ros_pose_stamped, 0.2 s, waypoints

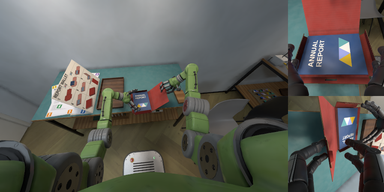R 589 -217 146, -1 61 -79, -1 79 61, 40, tips 18 -28 147, 18 28 147, -18 28 147, -18 -28 147. L 559 9 75, 12 -79 -60, -99 -6 -10, 126, tips 18 94 134, 18 -93 135, -18 -93 135, -18 93 135. Base. Head -5 55. Camera 105 -7 783, 57 -5 -82, -9 -100 0
right_pose: {position: {x: 0.5894, y: -0.2170, z: 0.1459}, orientation: {x: 0.008, y: -0.946, z: -0.325, w: 0.005}}
right_gripper: {position: 0.0403}
right_thumb: {thumb_x: 0.0183, thumb_y: -0.0281, thumb_z: 0.1465}
right_index: {index_x: 0.0184, index_y: 0.0283, index_z: 0.1468}
right_middle: {middle_x: -0.0184, middle_y: 0.0283, middle_z: 0.1468}
right_ring: {ring_x: -0.0184, ring_y: -0.0283, ring_z: 0.1470}
left_pose: {position: {x: 0.5589, y: 0.0095, z: 0.0752}, orientation: {x: 0.637, y: -0.629, z: 0.356, w: 0.269}}
left_gripper: {position: 0.1261}
left_thumb: {thumb_x: 0.0184, thumb_y: 0.0938, thumb_z: 0.1341}
left_index: {index_x: 0.0184, index_y: -0.0930, index_z: 0.1348}
left_middle: {middle_x: -0.0184, middle_y: -0.0930, middle_z: 0.1346}
left_ring: {ring_x: -0.0184, ring_y: 0.0929, ring_z: 0.1350}
base: {forward: 0.0000, left: 0.0000, turn_left: 0.000}
head: {pan: -0.088, tilt: 0.959}

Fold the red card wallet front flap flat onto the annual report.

right_pose: {position: {x: 0.5898, y: -0.2172, z: 0.1455}, orientation: {x: 0.008, y: -0.946, z: -0.324, w: 0.005}}
right_gripper: {position: 0.0398}
right_thumb: {thumb_x: 0.0183, thumb_y: -0.0273, thumb_z: 0.1461}
right_index: {index_x: 0.0184, index_y: 0.0282, index_z: 0.1468}
right_middle: {middle_x: -0.0184, middle_y: 0.0282, middle_z: 0.1468}
right_ring: {ring_x: -0.0184, ring_y: -0.0281, ring_z: 0.1470}
left_pose: {position: {x: 0.5581, y: 0.0096, z: 0.0713}, orientation: {x: 0.636, y: -0.629, z: 0.355, w: 0.271}}
left_thumb: {thumb_x: 0.0184, thumb_y: 0.1012, thumb_z: 0.1267}
left_index: {index_x: 0.0184, index_y: -0.1027, index_z: 0.1286}
left_middle: {middle_x: -0.0184, middle_y: -0.1027, middle_z: 0.1285}
left_ring: {ring_x: -0.0184, ring_y: 0.1049, ring_z: 0.1270}
base: {forward: 0.0000, left: 0.0001, turn_left: 0.000}
head: {pan: -0.090, tilt: 0.959}
